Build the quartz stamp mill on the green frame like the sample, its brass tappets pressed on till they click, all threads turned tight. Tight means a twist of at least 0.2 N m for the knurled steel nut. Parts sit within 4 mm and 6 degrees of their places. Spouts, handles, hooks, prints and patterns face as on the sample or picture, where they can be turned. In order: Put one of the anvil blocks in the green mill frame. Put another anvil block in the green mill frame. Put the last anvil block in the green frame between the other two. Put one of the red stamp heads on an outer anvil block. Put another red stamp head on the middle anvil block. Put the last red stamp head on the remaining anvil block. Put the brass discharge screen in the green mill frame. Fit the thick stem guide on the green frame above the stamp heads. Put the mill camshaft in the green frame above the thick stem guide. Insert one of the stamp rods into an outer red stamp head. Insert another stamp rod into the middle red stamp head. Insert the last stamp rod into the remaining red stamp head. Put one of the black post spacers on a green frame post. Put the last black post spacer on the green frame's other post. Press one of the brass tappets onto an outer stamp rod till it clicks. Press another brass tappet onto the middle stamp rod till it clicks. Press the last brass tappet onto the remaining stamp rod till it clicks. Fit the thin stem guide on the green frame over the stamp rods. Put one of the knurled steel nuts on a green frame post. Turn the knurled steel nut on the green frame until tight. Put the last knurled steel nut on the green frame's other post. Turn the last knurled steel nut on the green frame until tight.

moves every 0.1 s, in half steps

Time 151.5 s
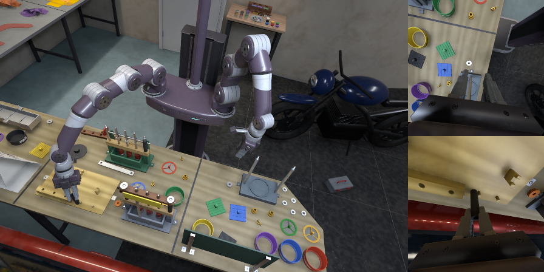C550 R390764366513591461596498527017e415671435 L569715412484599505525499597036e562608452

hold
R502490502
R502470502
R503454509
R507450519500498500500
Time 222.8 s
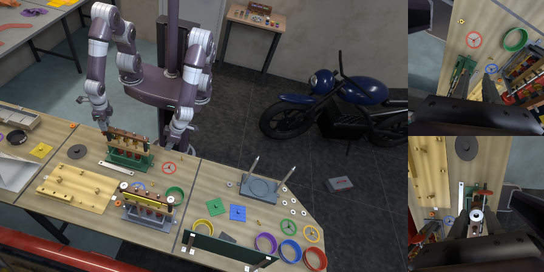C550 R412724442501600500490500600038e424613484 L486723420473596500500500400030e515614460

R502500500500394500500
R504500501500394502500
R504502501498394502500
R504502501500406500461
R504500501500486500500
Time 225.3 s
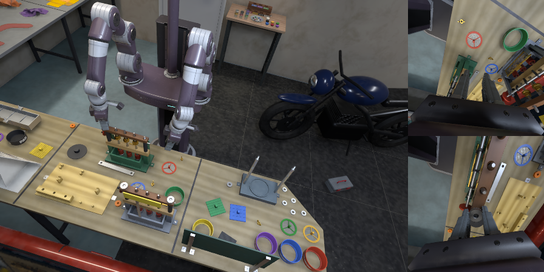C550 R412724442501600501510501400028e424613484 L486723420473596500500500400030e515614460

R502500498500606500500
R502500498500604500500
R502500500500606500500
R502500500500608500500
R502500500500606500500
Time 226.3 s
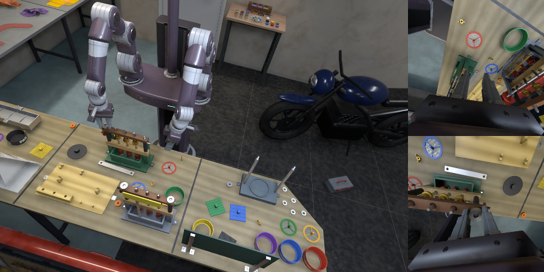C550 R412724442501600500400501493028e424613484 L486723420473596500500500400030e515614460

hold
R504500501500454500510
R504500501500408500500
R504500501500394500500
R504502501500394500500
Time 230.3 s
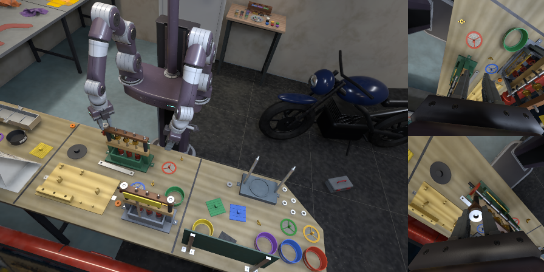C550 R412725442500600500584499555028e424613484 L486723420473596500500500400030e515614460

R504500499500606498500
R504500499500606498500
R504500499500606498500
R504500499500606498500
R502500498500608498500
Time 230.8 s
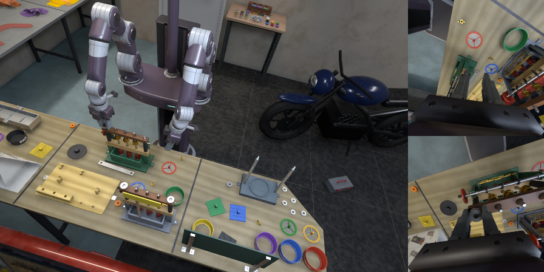C550 R412725442500600500590500457028e424613484 L486723420473596500500500400030e515614460

R502500498500606498500
R502500498500606498500
R502500498500608498500
R502500498500608500500
R502500498500608500500
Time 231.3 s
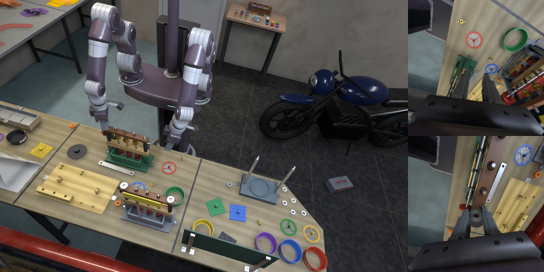C550 R412725442501600501511501401028e424613484 L486723420473596500500500400030e515614460

R502500498500606500500
R502500498500608500500
R502500500500606500500
R502500500500606500500
R502500500500608500500
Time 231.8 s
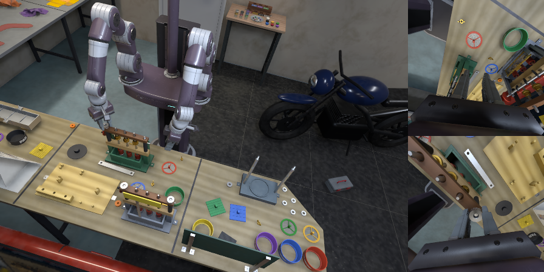C550 R412725442501600500421501439028e424613484 L486723420473596500500500400030e515614460

R502500500500608500500
R502500500500598500500
R502500500500560498500
R504500501500520498500
hold
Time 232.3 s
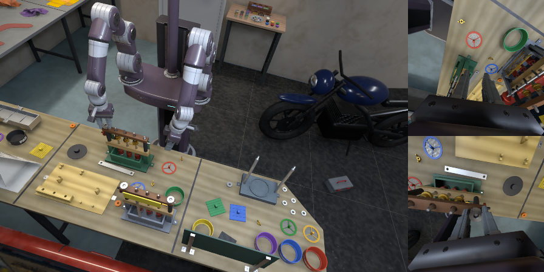C550 R412725442501600500400501493028e424613484 L486723420473596500500500400030e515614460

hold
R504500501500454500510
R504500501500410500500
R502500500500394500500
R504502503500394500500
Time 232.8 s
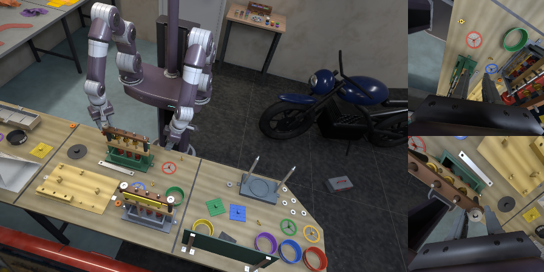C550 R412725441501600500425501434038e424613484 L486723420473596500500500400030e515614460

R504502503500394500500
R504500501500392500500
R504500501500394500500
R504502501500392500500
R504502501500394500500
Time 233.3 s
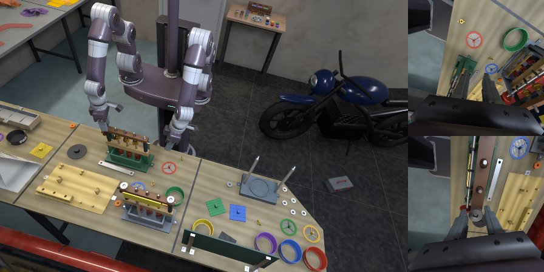C550 R412725442501600501507501400038e424613484 L486723420473596500500500400030e515614460

R504500501498394502500
R504500501498394502500
R504502501500394500500
R504502501500394500500
R502500500500394502500
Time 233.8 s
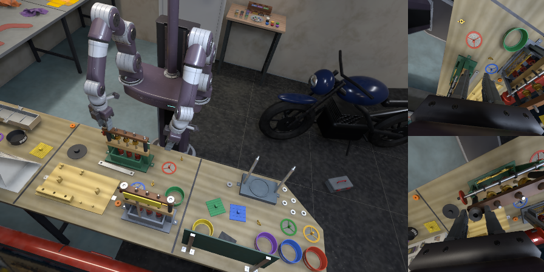C550 R412725441501600500593499463038e424613484 L486723420473596500500500400030e515614460

R502500502500394502500
R504502501500394500500
R504502501500394500500
R504500501500392502500
R504500501498394502500
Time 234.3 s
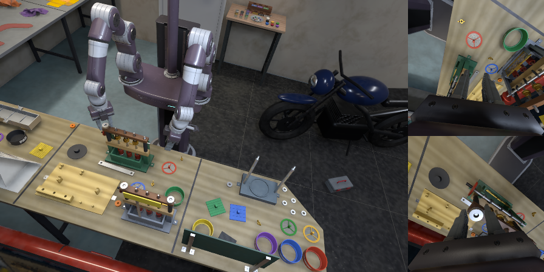C550 R412725442501600500580499561038e424613484 L486723420473596500500500400030e515614460

R504500501498394500500
R502502502500394500500
R502502500500394502500
R504500501500394502500
R504500501500394500500
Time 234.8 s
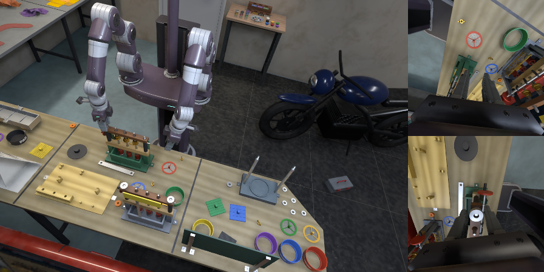C550 R412725442501600501490499599038e424613484 L486723420473596500500500400030e515614460

R504500501498394500500
R504502501498394502500e488498498
R504502501498394502500
R504500501500408500461
R504500501500484500500
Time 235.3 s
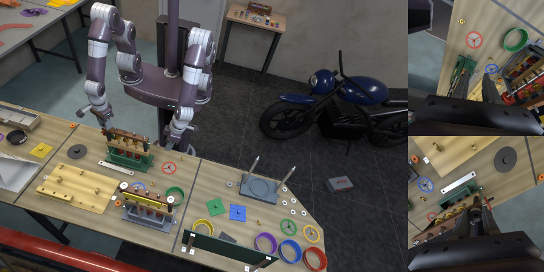C550 R412725442501600501417501556029e424613484 L486723420473596500500500400030e515614460

R504500501500564500500
R504500501500600500500
R504500501500606500500
R504500501500608500500
R504500501502608500500
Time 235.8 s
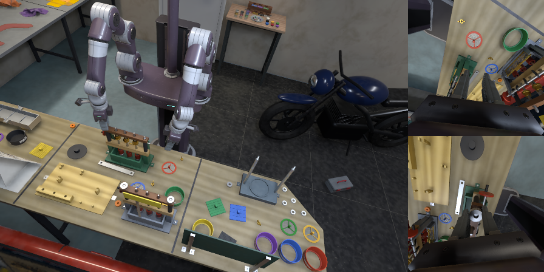C550 R412725442501600500498500600028e424613484 L486723420473596500500500400030e515614460

R504500499502606498500
R504500499500606498500
R504500499500606500500
R504500499502608500500
R504500499502606498500
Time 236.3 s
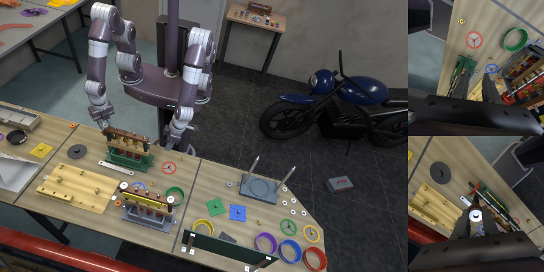C550 R412725442500600500584500555028e424613484 L486723420473596500500500400030e515614460

R504500499500606498500
R504500499500606498500
R504500499500606498500
R504500499500606498500
R504500499500608498500
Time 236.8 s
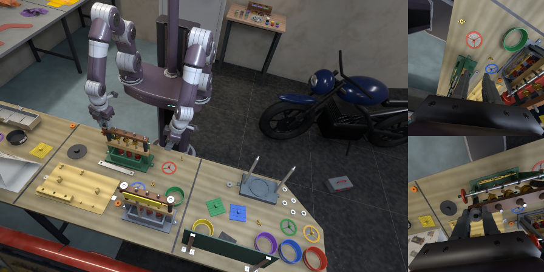C550 R412725442500600501590500457028e424613483 L486723420473596500500500400030e515614460

R502500498500606498500
R502500498500606498500
R502500498498606498500
R502500498498608500500
R502500498500608500500
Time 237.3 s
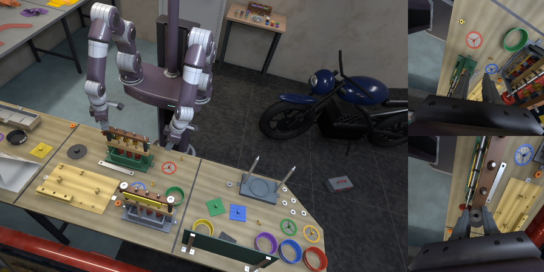C550 R412725442501600501511501401028e424613483 L486723420473596500500500400030e515614460

R502500498500606500500
R502500498500608500500
R502500498500608500500
R502500500500604500500
R502500500500606500500
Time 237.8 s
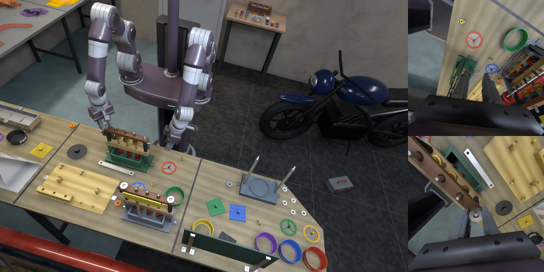C550 R412725442501600500421501439028e424613483 L486723420473596500500500400030e515614460

R502500500500608500500
R502500500500600500500
R504500501500562498500
hold
hold
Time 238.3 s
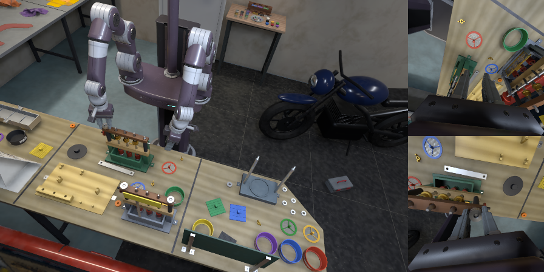C550 R412725442500600500400500492028e424613483 L486723420473596500500500400030e515614460

R504500501500456500510
R504500501500410500500
R504502501500392500500
R504502501500394500500
R504500501500394500500
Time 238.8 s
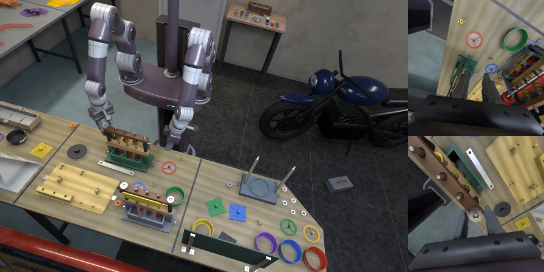C550 R412725442501600500432501427038e424613483 L486723420473596500500500400030e515614460

R502500500500394500500
R502502500500394500500
R504502503500394500500
R504500503500394500500
R504500501500392500500
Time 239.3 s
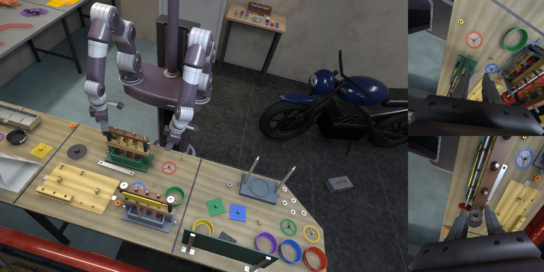C550 R412725442501600501536500407038e424613483 L486723420473596500500500400030e515614460

R504500501498392500500
R504502501498392502500
R504502501500394502500
R504500501500394502500
R504500501500392500500
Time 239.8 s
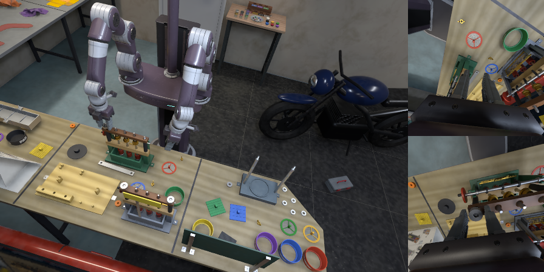C550 R412725442501600500598499482038e424613484 L486723420473596500500500400030e515614460

R504502501500392500500
R502502500500394500500
R502500500500394502500
R504500501498392502500
R504500501498394500500
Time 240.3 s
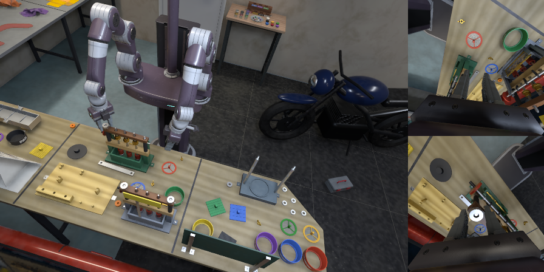C550 R412725442501600500566499575038e424613483 L486723420473596500500500400030e515614460

R504500501500392500500
R504502501500394502500
R504502501498394502500
R504500503498394500500
R504500503500392500500
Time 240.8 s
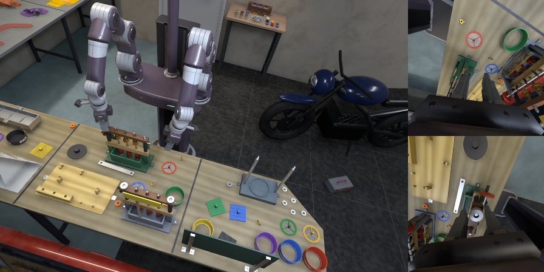C550 R412725442501600500470500595038e424613484 L486723420473596500500500400030e515614460

R504502501500392502500
R502502500498396502500
R502500500498410500461
R504500501500482500500
R504502501502558500500
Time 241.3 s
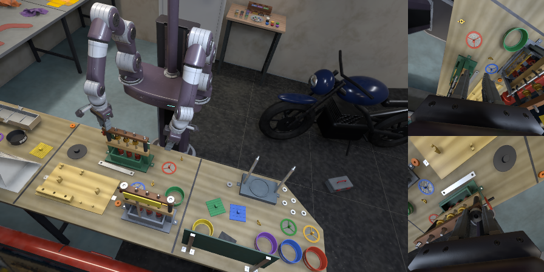C550 R412725442501600500424501566028e424613484 L486723420473596500500500400030e515614460

R504502501502594500500
R504502501502600500500
R504502501502602500500
R504502501502602500500
R504502501502600500500
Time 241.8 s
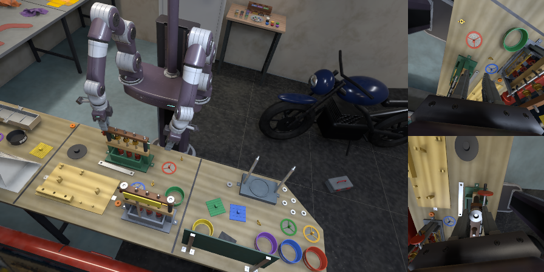C550 R412725442501600500510500600028e424613484 L486723420473596500500500400030e515614460

R504502499502600500500
R504502499502588500500
R504502499502578498500
R504502499500574498500
R504502499500574498500
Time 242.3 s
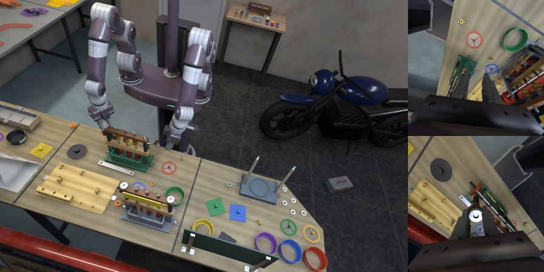C550 R412725442501600500573500568028e424613484 L486723420473596500500500400030e515614460

R504502499500574498500
R504502499500574498500
R505502497500572498500
R505502497500572498500
R505502497500574498500
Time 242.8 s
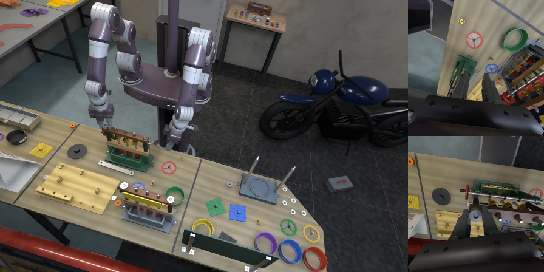C550 R412725442500600500600500498028e424613484 L486723420473596500500500400030e515614460

R505502497500574498500
R503502496500572498500
R503502496500572498500
R502502498500572498500
R502502498498572500500
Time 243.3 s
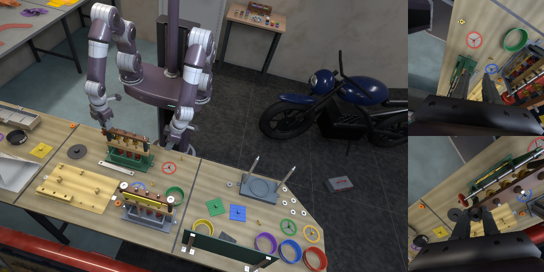C550 R412725442501600501576500435028e424613483 L486723420473596500500500400030e515614460

R502502498498574500500
R502502498500574500500
R502502498500572500500
R502502498500572500500
R502502498500572500500
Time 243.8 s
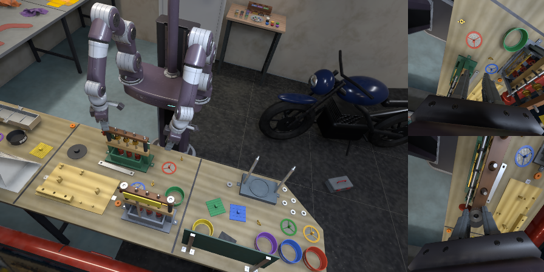C550 R412725442501600501523501403028e424613483 L486723420473596500500500400030e515614460

R502502498500574500500
R502502498500572500500
R502502500500572500500
R502502500500572500500
R502502500500572500500
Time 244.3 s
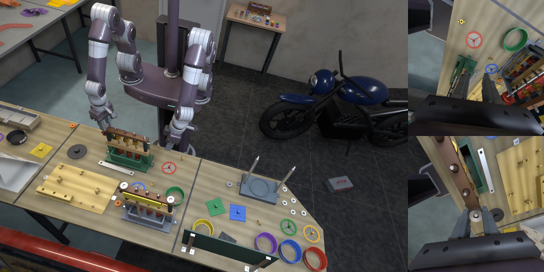C550 R412725442501600500448501414028e424613483 L486723420473596500500500400030e515614460

R502502500500572500500
R502502500500572498500
R502502500500574498500
R502502500500568500500
R502502500502542500500
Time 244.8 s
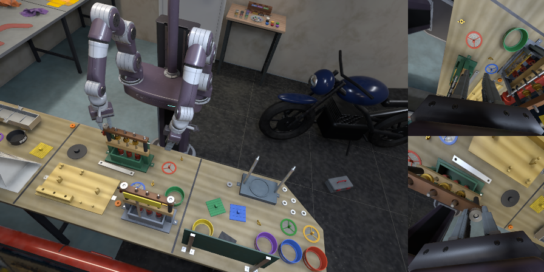C550 R412725442501600500407501463028e424613483 L486723420473596500500500400030e515614460

hold
hold
hold
R502502500500458500510
R502502500500414500500
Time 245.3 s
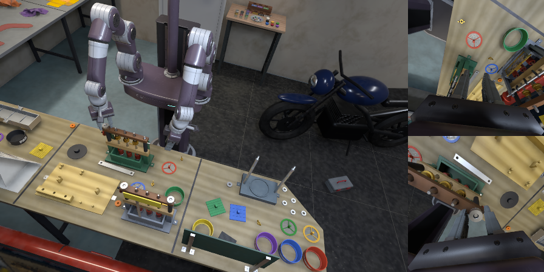C550 R412725442501600500415501447038e424613483 L486723420473596500500500400030e515614460

R504502501500400500500
R504502501500400500500
R504500503500400500500
R504500503500400500500
R504500501500402500500
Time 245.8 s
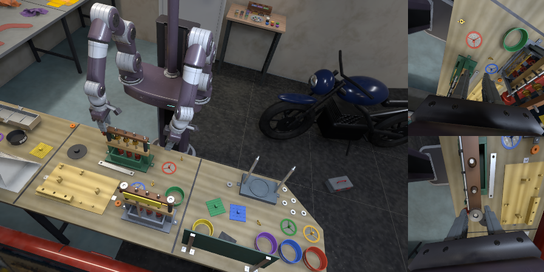C550 R412726442501600501495501400038e424613483 L486723420473596500500500400030e515614460

R504502501498402500500
R504502501498400500500
R504500501500400502500
R504500501500402502500
R504502501500414500461
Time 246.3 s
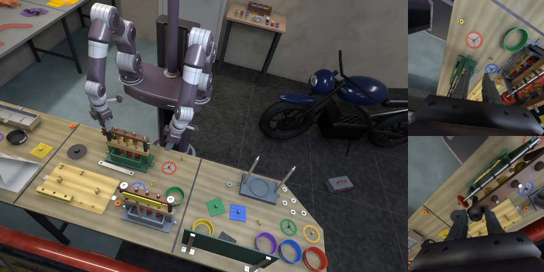C550 R412726442501600500578499437038e424613483 L486723420473596500500500400030e515614460

R502502500500472500500
R502500500500534500500
R504500501500562500500
R504500501500566500500
R504500501500566500500
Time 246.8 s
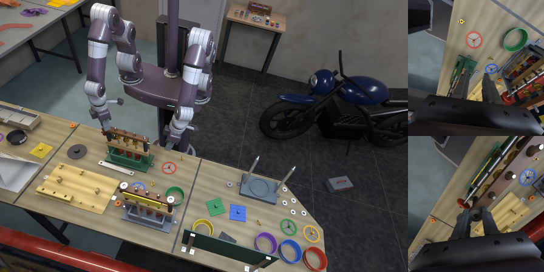C550 R412726442501600500551500414028e424613483 L486723420473596500500500400030e515614460

R504500501500566500500
R504500501500566500500
R504500499500562500500
R504500499500548500500
R504500499500530500500
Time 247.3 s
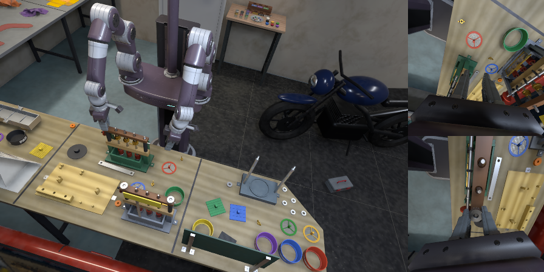C550 R412726442501600500501500400027e424613483 L486723420473596500500500400030e515614460

R504500499500524500500
R504500501500500500500
hold
hold
hold
hold
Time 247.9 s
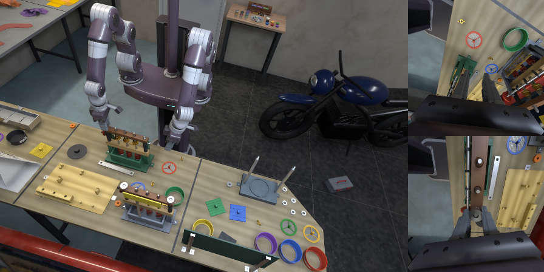C550 R412726442501600501498501400026e424613483 L486723420473596500500500400030e515614460

R504500501500514500500
R504500501500526500500
R504500501500520500500
R504500501500510500500
hold
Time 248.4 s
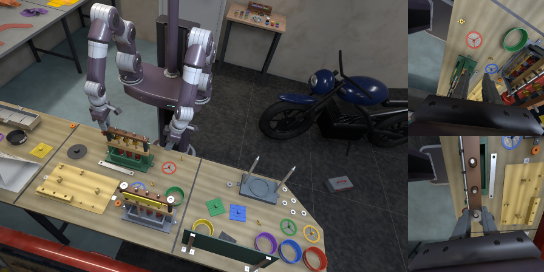C550 R412726442501600501486501401026e424613483 L486723420473596500500500400030e515614460

hold
hold
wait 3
R506500501500502500513e492510511 L510506500500492500500e494506515
R504498501 L518510499500484498500
R504486501 L539520494501476494500
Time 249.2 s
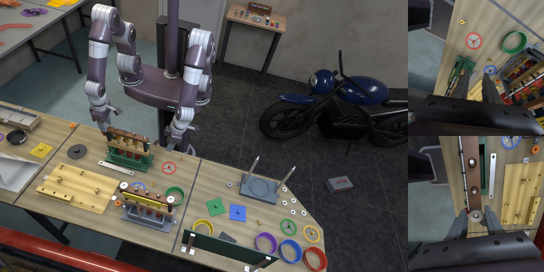C550 R412725442501600500485501401039e424614485 L488724419474597499506500400030e516615461

R498476502 L560532489501470494500
R483482503 L579546486501466494500
R467490503500502500500 L592552484501464492500
R449498504 L596554485503464492500
R436502506 L596554485503466492500
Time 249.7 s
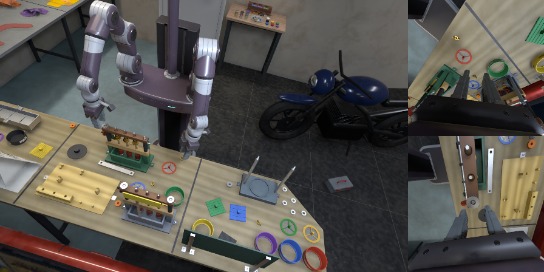C550 R404721442502600500484501401039e422613487 L508735415481598494537501407030e523620453

R446504506 L594552484504466490500
R463506504500498502500 L593552486504464490500
R484504501 L593552486503464492500
R498502502 L593552486503464492519
R502500500502500502500 L593554486505464493500
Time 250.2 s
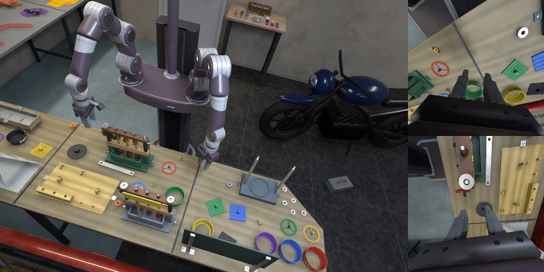C550 R395722443502600500485500401039e418614486 L533748410489599493565501424050e536630443

L591554486505464493500
L592552484505464493500
L594554484505464493500
L593556486505464495500
L589556488505466495500
